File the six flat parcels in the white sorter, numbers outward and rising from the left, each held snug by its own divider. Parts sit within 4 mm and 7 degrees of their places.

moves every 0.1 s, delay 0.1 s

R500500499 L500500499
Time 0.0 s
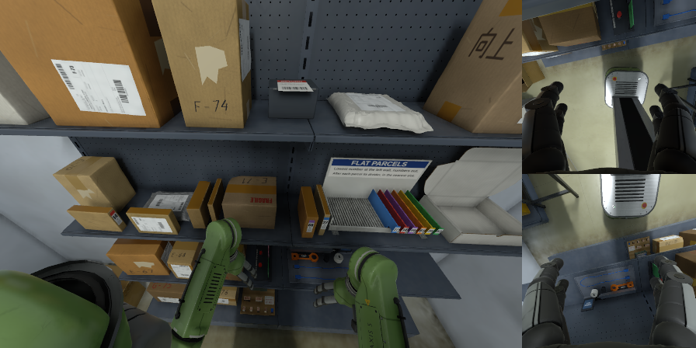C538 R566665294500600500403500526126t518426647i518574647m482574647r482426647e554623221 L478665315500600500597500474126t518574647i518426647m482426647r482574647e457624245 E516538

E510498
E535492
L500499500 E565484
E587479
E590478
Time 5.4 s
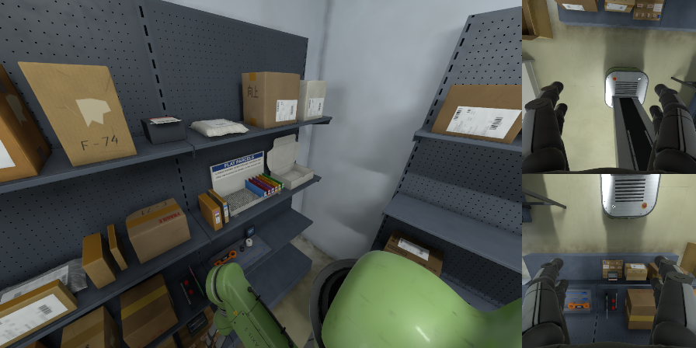C527 R482669314500600500426500432126t518426647i518574647m482574647r482426647e537627265 L417669252500600500574500568126t518574647i518426647m482426647r482574647e465629196 E458527

R493501510502499501500t500505500i500495500m500495500r500505500 L489505505501500501500t500494500i500506500m500506500r500494500
R485505525503498502500t500511500i500489500m500489500r500511500 L476511515501500502500t500489500i500511500m500511500r500489500
R478506539505496503500t500511500i500489500m500489500r500511500 L464514522501499503500t500489500i500512500m500512500r500488500e480505523
R476505546507495504500t500509499i500489499m500489499r500511499 L457514524501498504500t500491500i500511500m500511500r500489500
R478501549508495504500t500506500i500489500m500489500r500511500 L453511522502498505500t500494500i500511500m500511500r500489500
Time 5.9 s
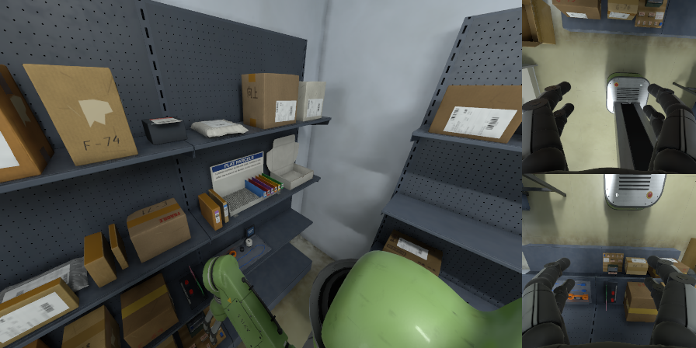C527 R474671329496600506430502429106t518439647i518561647m482561647r482439647e528630273 L403674259497600501573502569106t518561647i518440647m482440647r482560647e457631205 E458527

R482497550510495503500t500505500i500489500m500489500r500511500 L451506519502498507500t500495500i500511500m500511500r500489500
R487493551512495502500t500506500i500488500m500488500r500512500 L449503514502498508500t500495500i500511500m500511500r500489500
R491491551513494502500t500507500i500489500m500489500r500511500 L448500509502498509500t500493500i500511500m500511500r500489500
R495489551513493501500t500508500i500489500m500489500r500511500 L448497505503497511500t500492500i500511500m500511500r500489500
R501488552515493500500t500508500i500489500m500489500r500511500e492497516 L448495501502497512500t500491500i500511500m500511500r500489500
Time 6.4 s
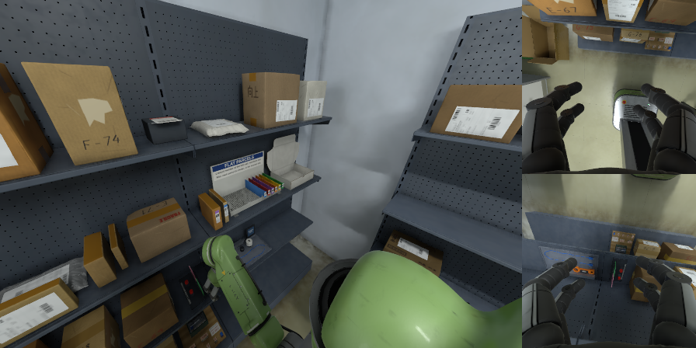C527 R466667360491596527439516422075t518450647i518542647m482542647r482458647e519632286 L372676267481598504568511572076t518550647i518458647m482458647r482542647e443633216 E458527

R508487551516494498500t500509500i500495500m500495500r500505500 L448493493502496514500t500491500i500505500m500505500r500495500
R514485548518494497500t500509500i500495500m500495500r500505500 L450490487502495515500t500491500i500505500m500505500r500495500
R520483545519493496500t500509500 L452487480501494517500t500492500
R524482541518493494500t500503500i500493499m500493499r500507499 L455485476500494518500t500497499i500507499m500507499r500493499
R525481538518495492500t500514498i500477495m500477495r500523495 L457484473500494518500t500486498i500523495m500523495r500477495
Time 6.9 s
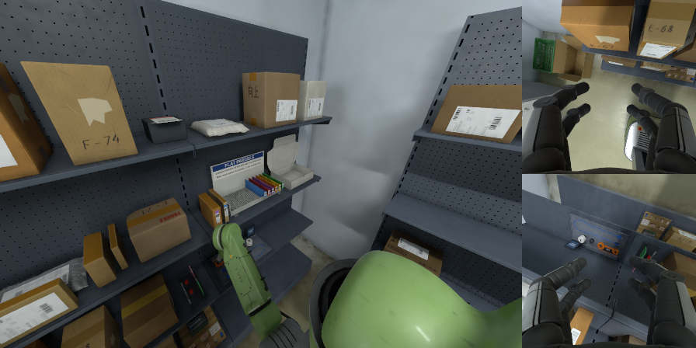C527 R474660383492586551449541424057t518462647i518535647m482535647r482465647e519632291 L348671259458591502558525578058t518538647i518465647m482465647r482535647e437635217 E458527

R526480537518496492500t500501500i500499500m500499500r500501500 L458482472500494518500t500499500i500501500m500501500r500499500
R526479535518496491500t500500501i500507501m500507501r500493501 L460480471499493518500t500500501i500493501m500493501r500507501
R526477532517496490500t500496501 L462477470499493519500t500504501i500488502m500488502r500512502
R527475529517497489500 L465474470499493519500
R527474527517498488500 L468473469499492519500
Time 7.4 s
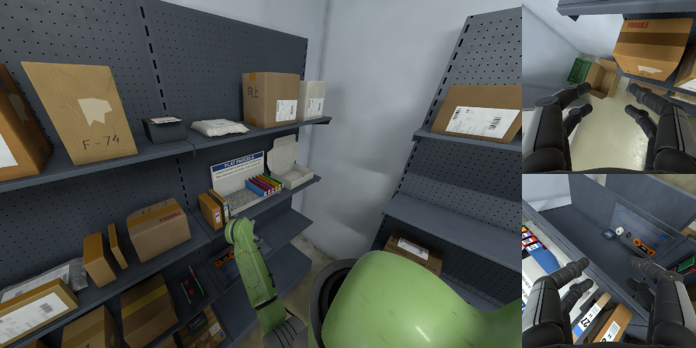C527 R487648403501567574464570438054t518464647i518535646m482535646r482465647e520634292 L326659244432573494537542583054t518536647i518465647m482465647r482535647e435637215 E458527

R527473524516499488500 L470471468499492519500
R527472522516499488500 L473471468499493519500
R527472520515500487500 L476469469499493519500
R527471518515501486500 L479468470499492519500
R526469516515501487500 L481466470499493518500
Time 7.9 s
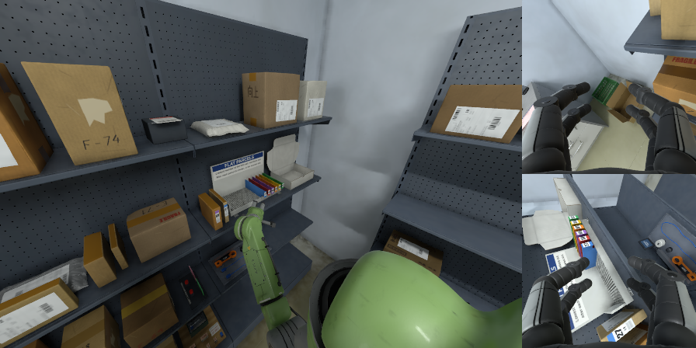C527 R501632416512542590484590460055t518464647i518535646m482535646r482465647e522635294 L310643227413546482509551586055t518536647i518465647m482465647r482535647e433639212 E458527

R526468514515502487500 L484466470499493518500
R525468511514502486500 L487464471499493519500
R525468508514503486500 L489464471499494519500
R524467506514503487500 L492464472499495519500
R524466505514504487500 L495463473499495519500
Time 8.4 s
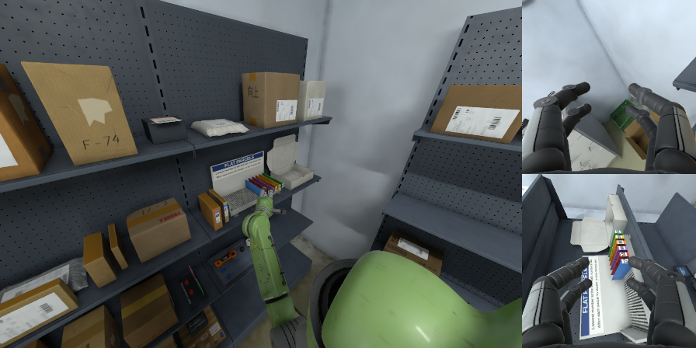C527 R515614422523513597507599485055t518464647i518535646m482535646r482465647e524636294 L303623212405515471482551584055t518536647i518465647m482465647r482535647e432641210 E458527

R523467503513504486500 L498463475500495519500
R522467500513504486500 L500462477500496519500
R520466498513505486500 L503463480499497519500
R518467496513505487500 L505463484499498520500
R515466494513505487500 L506463487499500519500
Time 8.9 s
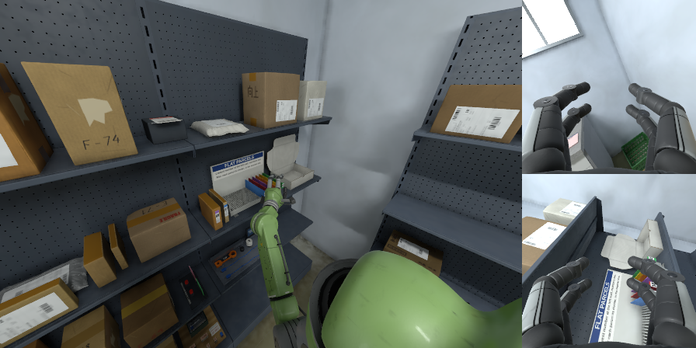C527 R526595423530483594532595507055t518464647i518535646m482535646r482465647e525638296 L303602200408481466461541582055t518536647i518465647m482465647r482535647e431643208 E458527

R512467493513504486500 L507464491498502519500
R509466491514503486500 L508467495498503518500
R505468490513503486500 L508470499498505516500
R502469490513502486500 L508473501498506514500
R499470489513501485500 L508476503497507513500
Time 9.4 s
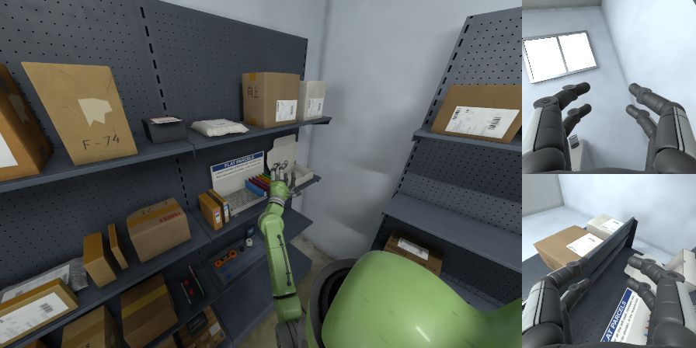C527 R529577418527454585556579526055t518464647i518535646m482535646r482465647e527641298 L307584199416453473456532584055t518536647i518465647m482465647r482535647e429646206 E458527

R496473489512500485500 L508479507497508512500
R493476489511499485500 L508481509497509510500
R489480489510498486500 L507484512496510509500
R486483490508498486500 L507488514496510507500
R485487493506498486500 L504492514496510504500
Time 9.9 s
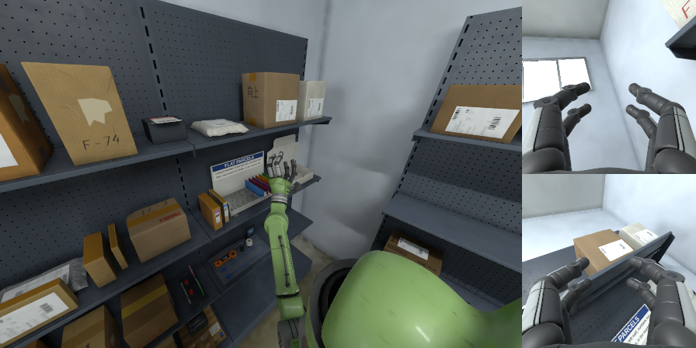C527 R522564412508432573575553541055t518464647i518535646m482535646r482465647e528645300 L311575206423437492466531589055t518536647i518465647m482465647r482535647e428649205 E458527

R485491495504497488500 L503495513496510502500
R487497498501497489500 L499500511497508499500
R490503502498498490500 L494507507499506495500
R492507506496499490500 L492512505500506493500
R495508507495500492500 L492513504500505492500
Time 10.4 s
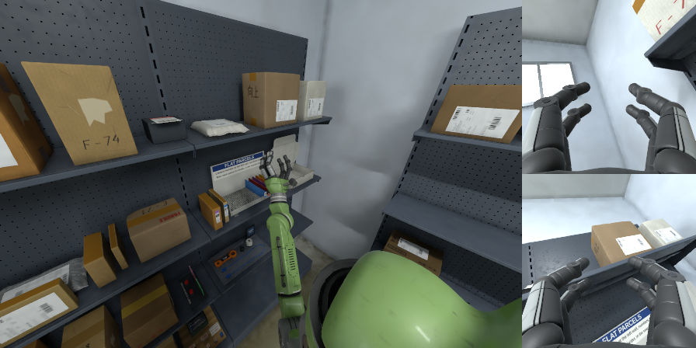C527 R515565414492434575582538542055t518464647i518535646m482535646r482465647e528649302 L308578211418443504480535591055t518536647i518465647m482465647r482535647e427650204 E458527

R498510508494501494500 L492514502501503492500
R499512509493502495500e500499500 L492515499502501491500e500500500
R500512508492503496500e499501501 L492514499502500491500e501497501
R500514509491504495500e499501501 L492517499503500489500e500498501
R500521513487505493500 L489525500504501485500e500500501
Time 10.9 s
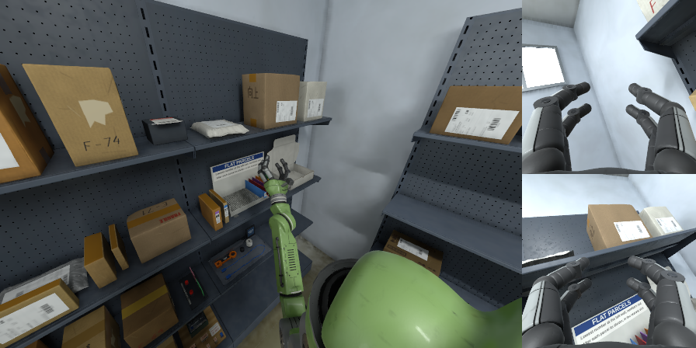C527 R514574419490446584588535533055t518464647i518535646m482535646r482465647e529649302 L302589212410458505489535593055t518536647i518465647m482465647r482535647e427650204 E458527

R499526515485505491500 L488532500504502482500e499499500
R499530514485504490500 L489535501504502481500e500499500
R499531512485504490500 L492536500504502481500e500499500
R500532510484503489500 L494536499504501481500e499499500
R500532508484503489500 L497537499504501481500e499499500
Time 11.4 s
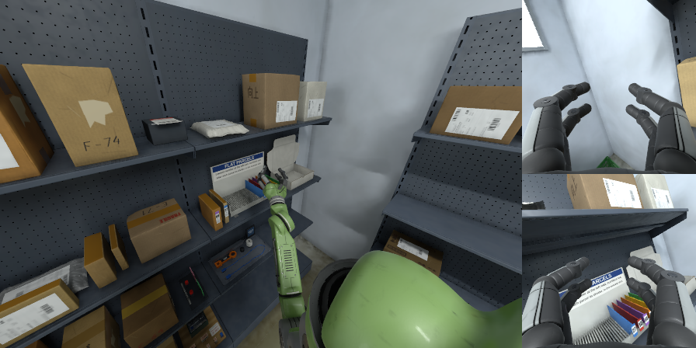C527 R514590426488471595595525519055t518464647i518535646m482535646r482465647e529649302 L297607212401487506502530595055t518536647i518465647m482465647r482535647e428650204 E458527

R500533506484502488500e499500501 L499537500504500481500e500498500
R500533504484501488500e500502503 L502537500504500481500
R501533502484501489500e500501503 L504536500504500481500
R501534501484500489500e500500502 L507536499504499481500
R500532498485499489500e500499502 L509535498504499482500
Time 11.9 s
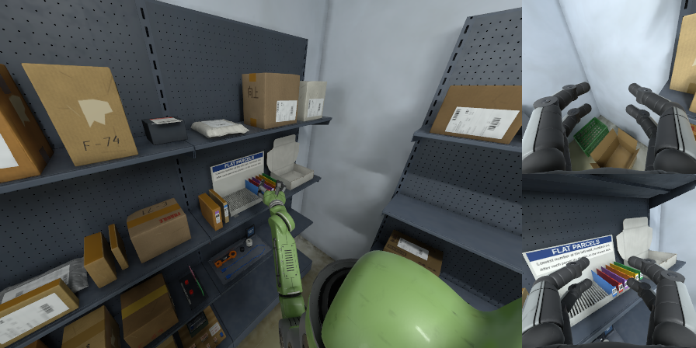C527 R513611429488505599599506512055t518464647i518535646m482535646r482465647e529649302 L298630212403524506511519598055t518536647i518465647m482465647r482535647e428649204 E458527

R501533495484499489500e500499501 L510533498504499483500
R501532493484499489500e500499501 L510525498503499486500
R501530493486498489500e500499502 L508517499502499489500
R501525493488498491500e500499502 L504508499
R502517494491498494500e500499502
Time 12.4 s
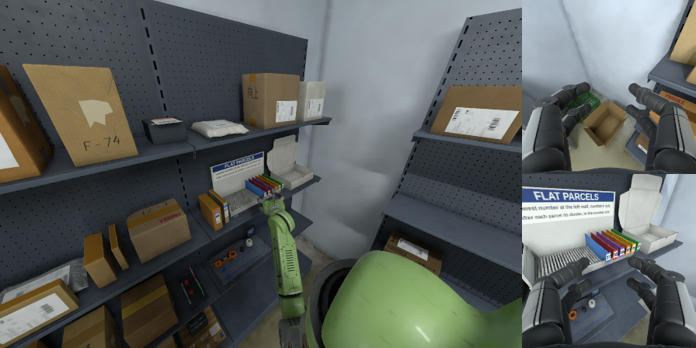C527 R513627426489530595599492515055t518464647i518535646m482535646r482465647e529649302 L302641212409542506512513598055t518536647i518465647m482465647r482535647e428649204 E458527

R502508497e500499502 L501499499
Re500499502
hold
R500499499
hold
Rt500502500i500498500m500498500r500502500 L501499500t500498500i500502500m500502500r500498500
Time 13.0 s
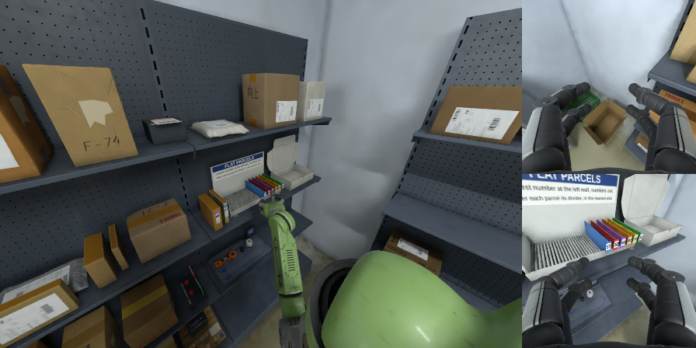C527 R513629425488534593598490516055t518464647i518535646m482535646r482465647e529649302 L302641212409542506512513598055t518536647i518465647m482465647r482535647e428649204 E458527

R494496494499497500500t500503500i500497500m500497500r500503500 L504499506500502498500i500503500m500503500r500497500
R485492488498493500500t500514497i500481496m500481496r500519496 L508499514500505496500t500486497i500519496m500519496r500481496
R475488481496489500500t500503500i500497500m500497500r500503500 L513499523500509494500t500496500i500503500m500503500r500497500
R467485476495485500500 L518499531500512492500
R462483472495482499500 L522499536500514490500t500504501
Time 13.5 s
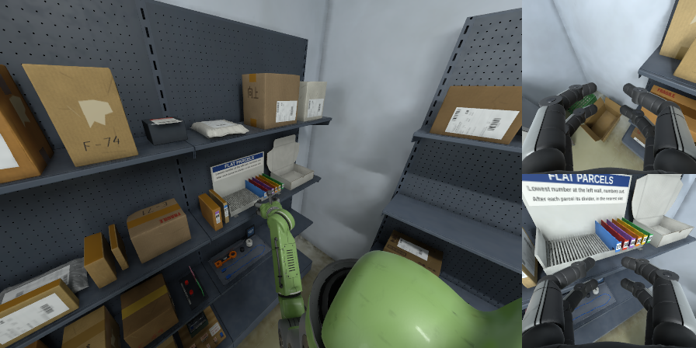C527 R503625418475539589595491531041t518471647i518528646m482528646r482472646e528649303 L307641222414549516525512596041t518529647i518472646m482472646r482528646e427649205 E458527

R460483469495481499500 L524499538500515490500
R459484467496480499500 L526499539499515490500i500499500m500499500r500501500
R459485466497480500500 L527500539499516489500
R460487464497480500500 L528501539499516489500
R460488463497480500500 L528500539499516490500
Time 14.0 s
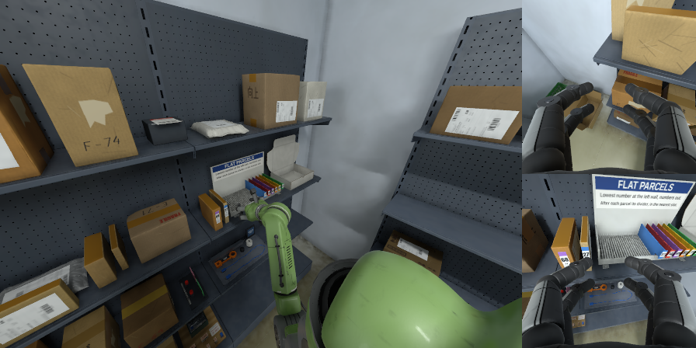C527 R482618402450544574580492559046t518469647i518531646m482531646r482469646e525647304 L319642241430563535549507587045t518530647i518469647m482469647r482531647e425647209 E458527

R460489463498480500500 L527501537498515491500
R460489463498480500500 L525501534498514492500
R460491463497480500500 L520500527499511493500
R460492463497481500500 L514500518500508495500
R460492462497481500500e487495506 L508500509
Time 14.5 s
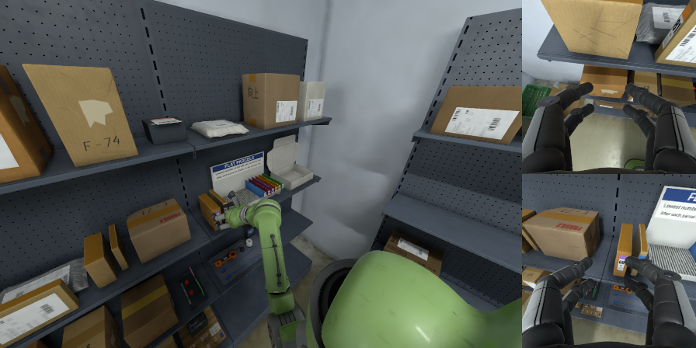C527 R460613381428547550554494584046t518469647i518531646m482531646r482469646e520644306 L332643259449572547569501573045t518530647i518469647m482469647r482531647e423644213 E458527

R460492461497480500500e485495507 L504500502500502499500
R460493462497480500500e484493507
R460493463498480500500e482492506
R461494464498480500500e481491506
R464494467498482500500e481491506
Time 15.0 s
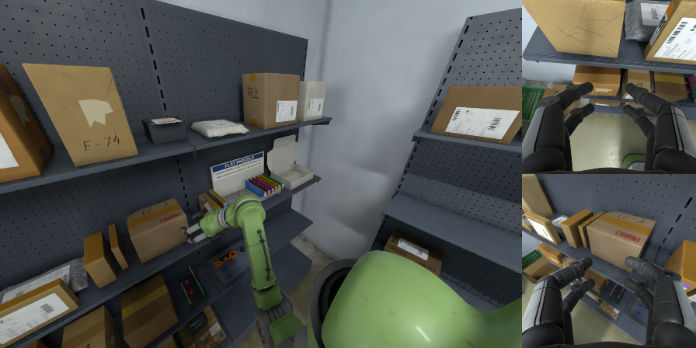C527 R438609360415549521522497597046t518469647i518531646m482531646r482469646e511641309 L334643261452573548571500571045t518530647i518469647m482469647r482531647e423644213 E458527

R472495474498486499500e484492504
R482497482498490500500e488494503
R491497490499495500500e495497502
R498499496500498500500e497498501
Re500500500 L501498500
